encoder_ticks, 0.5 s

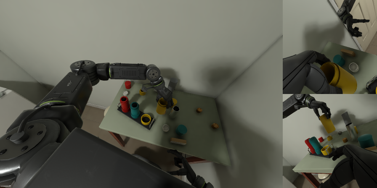R joints -50 13 5 124 93 -56 -20, 198 -86 103, -17 92 -34, 98 18 0, 76, tips 13 -5 105, 20 83 105, 5 84 105, -9 34 55, -18 33 50. L joints 77 38 -88 103 103 -58 -44, 442 30 212, 1 0 -100, 21 98 0, 51, tips 13 -7 105, 20 -70 105, 5 -70 105, -9 -35 47, -18 -35 43. Torso joints 871. Base. Head 23 52. Camera 122 29 675, 57 24 -78, 39 -92 0
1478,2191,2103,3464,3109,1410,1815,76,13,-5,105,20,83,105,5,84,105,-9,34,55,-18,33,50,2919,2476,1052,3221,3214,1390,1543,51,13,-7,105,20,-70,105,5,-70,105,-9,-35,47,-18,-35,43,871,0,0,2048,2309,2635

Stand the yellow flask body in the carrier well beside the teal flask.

1480,2191,2103,3461,3109,1410,1815,76,13,-5,104,20,83,105,5,84,105,-9,34,55,-18,33,49,2829,2598,1019,3263,3254,1356,1270,37,14,-30,102,19,-58,104,5,-59,103,-9,-35,47,-18,-35,43,872,0,0,2048,2309,2635
